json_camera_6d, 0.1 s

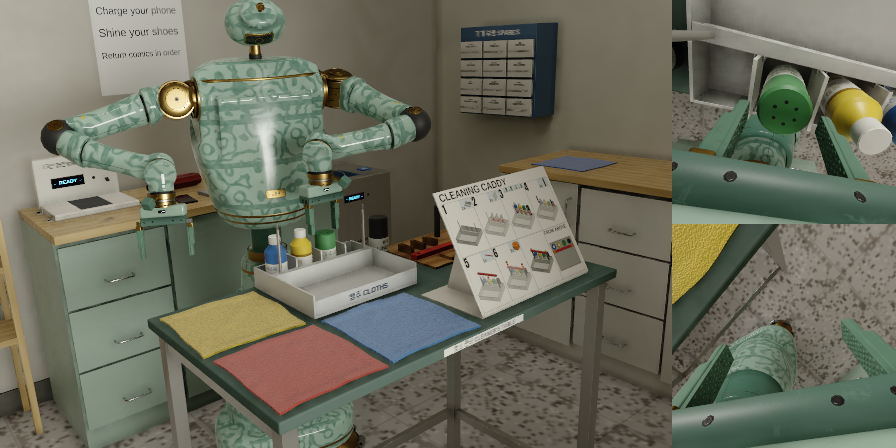R -431 73 1631, 7 99 11, -99 8 -7, 110. L -34 8 1716, 6 96 27, -80 20 -57, 68. Base. Camera 610, -5 -96 -27
{"right": {"position": [-0.431, 0.073, 1.631], "rotation": [0.080, 0.107, -0.991, -0.995, 0.076, -0.072], "gripper": 0.110}, "left": {"position": [-0.034, 0.008, 1.716], "rotation": [0.601, 0.181, -0.778, -0.797, 0.204, -0.568], "gripper": 0.068}, "base": [0.000, 0.000, 0.000]}

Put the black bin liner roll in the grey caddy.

{"right": {"position": [-0.431, 0.072, 1.631], "rotation": [0.080, 0.107, -0.991, -0.995, 0.076, -0.072], "gripper": 0.110}, "left": {"position": [-0.034, -0.011, 1.711], "rotation": [0.598, 0.183, -0.780, -0.800, 0.204, -0.565], "gripper": 0.068}, "base": [0.000, 0.000, 0.000]}
